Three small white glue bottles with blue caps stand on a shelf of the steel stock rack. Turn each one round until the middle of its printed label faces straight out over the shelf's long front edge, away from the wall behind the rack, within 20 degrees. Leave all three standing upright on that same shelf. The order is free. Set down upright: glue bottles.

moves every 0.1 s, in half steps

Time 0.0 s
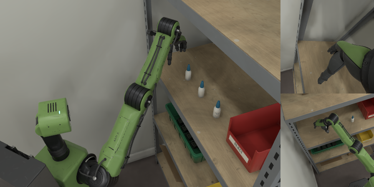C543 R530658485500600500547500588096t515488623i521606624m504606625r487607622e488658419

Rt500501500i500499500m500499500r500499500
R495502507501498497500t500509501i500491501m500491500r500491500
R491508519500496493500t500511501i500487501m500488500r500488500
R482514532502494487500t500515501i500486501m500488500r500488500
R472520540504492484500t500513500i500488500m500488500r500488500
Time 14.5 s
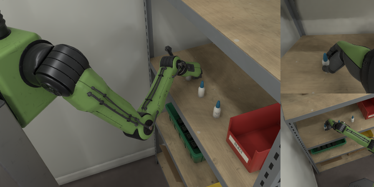C543 R546679477498582557600500504027t515526624i521567625m504568626r488566622e488659385

Rt500502500i500498500
Rt500503499m500499499
R497498499r500496500
R485484497
R472474496500498500500t500502500i500498499
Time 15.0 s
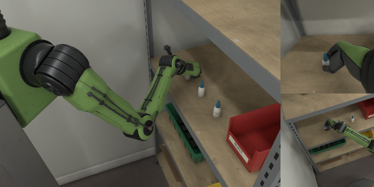C543 R544676476498582558600500504025t515527624i521566626m504567625r488562622e487659384

R455488491500494500500
R446508490500490500500
R461518493500492500500i500498500
R483518498497494499500
R496512505486492499500
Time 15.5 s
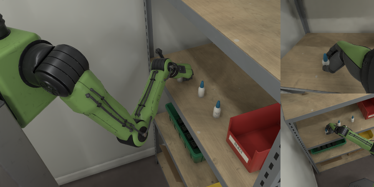C543 R535679474494583555599500511025t515527624i521566625m504567625r488562622e482662380

R501506509472484496500
R502502511458472492500
R501500509451460487500
R499500510451452484500
R499502510457446481500
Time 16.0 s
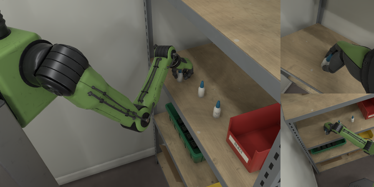C543 R536680475493598516590500543024t515527624i521566625m504567625r488562622e485658393

R498502508462442478500
R496502505467440475500
R496502505472440472500
R493504504476440470500t501502500r500499500
R492504502478440467500
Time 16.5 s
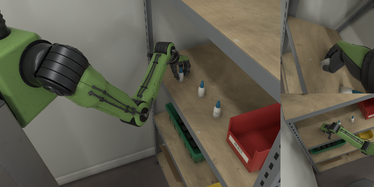C543 R535680476518598490553499585023t515528624i521565625m504567625r488561622e484656398

R492504502481442464500m500499501
R491506501484442461500t500502500i500499500r500504500
R492506498486444457500m500499500
R491506496492448454500m500499500
R491506496497452451500m500498500
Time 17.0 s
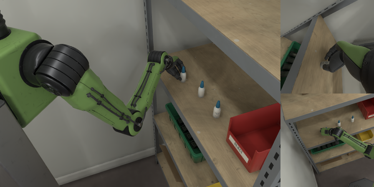C543 R535681476558581498504499600020t516530624i521564625m504566625r488565622e478661392

R494506497499464459500t499498500i500501500m500499500r500501500
R496504498500478472500
R497502499501490486500
Ri500501500
R498502501500500500500
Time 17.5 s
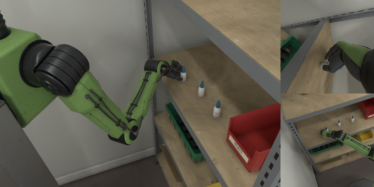C543 R535682476571570508489500599022t515528624i521565625m504565625r488566622e474665385

hold
R500498500t500494500i500506500m500506500r500506500
R502498499499504505500t500489500i500512500m500512500r500511500
R503496501497512515500r500511500
R506494503497522527500t500493500
R510492506500532535500i500502500
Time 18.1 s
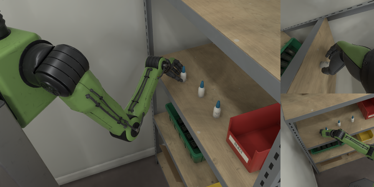C543 R535681476564577501498500600044t515518624i521577625m504577625r488577622e476663389

R514490504503538537500
R517488502505542536500
R518486499508542533500
R516486500508542530500
R516490500512544528500
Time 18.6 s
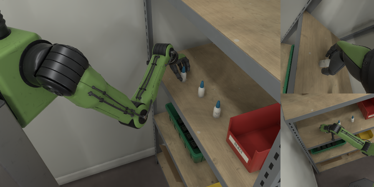C543 R538679475533594487536500593045t515517624i521577625m504577625r487578622e484657398

R513492499513544527500
R510494497514544524500
R510494497515542521500
R505498497514532515500
R502498499510520508500
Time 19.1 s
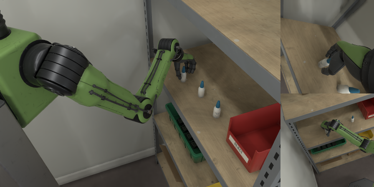C543 R540678475508599492568500573045t515517624i521577625m504577625r487578622e487654400

hold
R500500500501502502500
hold
R500500500500500500500
Rt500507500i500494500m500494500r500494500
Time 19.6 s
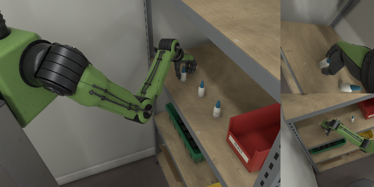C543 R540678475506600494571500570045t515517624i521577625m504577625r487578622e488654399

Rt500509500i500491500m500491500r500491500
Rt500504500i500499500m500499500r500494500
Rt500503500i500497500m500497500r500496500
Rt500504500i500495500m500495500r500495500
Rt500504500i500495500m500495500
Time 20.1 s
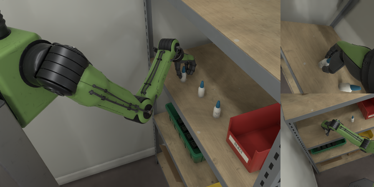C543 R540678475506600494571500571028t515525624i521568625m504568625r487568622e488654399

Rt500504500i500495500m500495500
Ri500499500m500499500
Rt500503500i500498500
Rm500499499r500495500
R498496501t501503499i500497499
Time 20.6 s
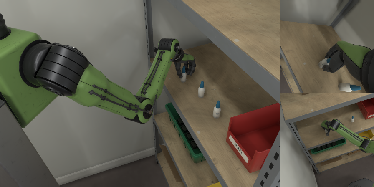C543 R540678475506600494571500571023t515528625i521567626m504566625r487563622e488654399

R494488501t501503499m500499500r500495500
R488484500500498500500
R482496501500494500500
R480508502500494500500
R487514501500496500500
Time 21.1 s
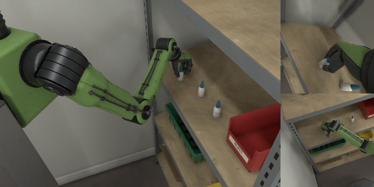C543 R536677476506600494568500573023t515528624i521566625m504565625r488560622e486655399

R496512500
hold
hold
R498502501494486494500
R497504502489470485500
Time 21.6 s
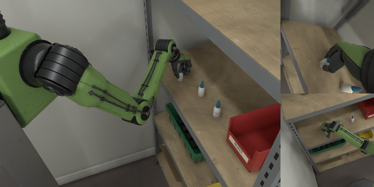C543 R536678476510599492563500578023t515528624i521566625m504565625r488560622e485656399

R495506503483456475500
R492508502482446469500
R491508501483442463500
R492506498487444459500
R492508498492446454500
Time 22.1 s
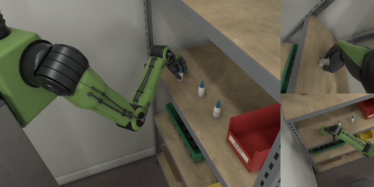C543 R535679476547588492518499598023t515528624i521566625m504565625r488560622e481659395

R491508496493450453500
R494506497497462463500
R495506499498476473500
R497504499501488486500
hold
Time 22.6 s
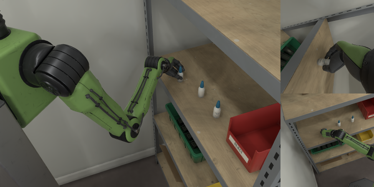C543 R535680476569572505492500600023t515528624i521566625m504566625r488560622e475664387

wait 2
R501502502t500501500i500499500
Rt501500500i500499500m500499500
Rt500498500i500502500m500502500r500502500
R498498501t500497500i500503500m500503500r500503500
R496490500t500496500i500505500m500505500r500505500
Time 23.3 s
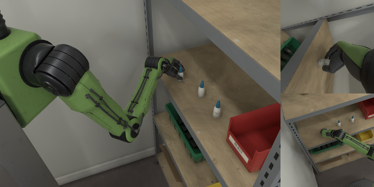C543 R535680476568573505492500600026t515526624i521567625m504567625r488561622e475664387

R488476500500498500500t500492500i500508500m500509500r500511500
R474452499502496499500t500492500i500508500m500508500r500511500
R463432492503496498500m500506500r500511500
R471432462506500494500r500507500
R489448430507504489500
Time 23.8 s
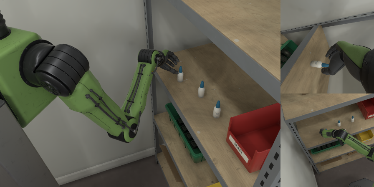C543 R528667473570571509490497599044t515517624i521576625m504577625r487575622e473665386

R518474408505506485500
R542494401502508483500
R558506406497508483500
R561510413495508487500
R548508435494506490500
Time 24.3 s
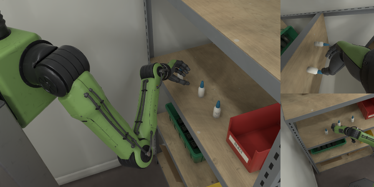C543 R539664448580560504497498600045t515517624i521577625m504577625r487577622e487660356

R530502457496502493500
R515500478498502497500
hold
hold
hold
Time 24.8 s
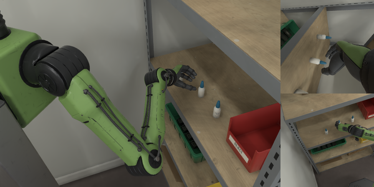C543 R543665442581558502498500600045t515517624i521577625m504577625r487577622e492655348

hold
hold
R511516515499498498500
R522536526
R534548526
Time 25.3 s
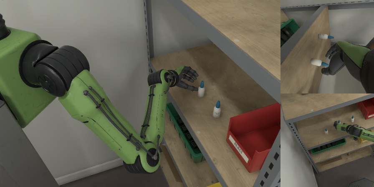C543 R546670445582558502497500600045t515517624i521577625m504577625r487577622e490657351

R538550517
R533544509
R526534501
R516520500
R507510500
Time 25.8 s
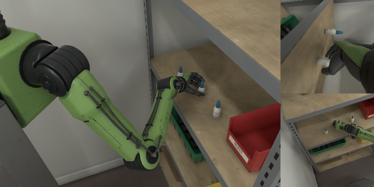C543 R554679447582557502497500600045t515517624i521577625m504577625r487577622e490658354

R503504501
hold
R500500500
hold
Rt500505500i500496500m500495500r500495500
Rt500512500i500488500m500488500r500489500
Rt500504500i500499500m500499500r500495500
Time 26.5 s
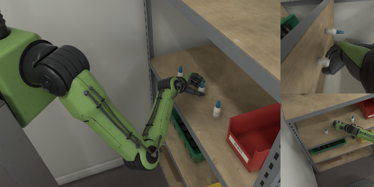C543 R554679447582557502497500600036t515521624i521572625m504572626r487572622e490658354

Rt500502500i500499500m500498500r500497500
Rt500501500i500498500m500499500r500497500
Rt500503500m500495500
Ri500498500
Ri500499500
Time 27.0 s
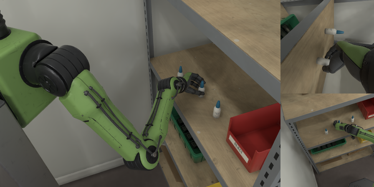C543 R554679447582557502497500600027t515526624i521568625m504567626r487566622e490658354

Rt500503499i500498499m500499499
Rt500501500i500499500
Rt500502500i500499500m500499500
Rt500502500m500499500r500496500
R497498499
R489484497i500498500m500498500r500496500
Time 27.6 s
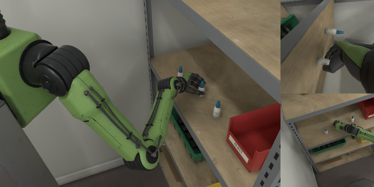C543 R554679447582558502497500600024t515527624i521567625m504567625r487563622e490658354

R478474494500498500500
R465488488500494500500
R458510483500490500500t500503499r500499500
R470518488500492500500m500498499
R488516495
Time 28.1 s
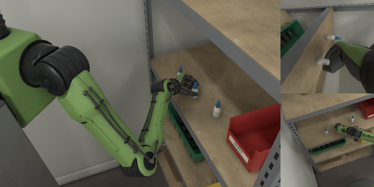C543 R546678444582557507492500600024t515528624i521567626m504566626r487561622e488657348

R499512503500510512500
R502504508500526523500
R503500510501540534500
R505498509504550542500
R507498505509554543500
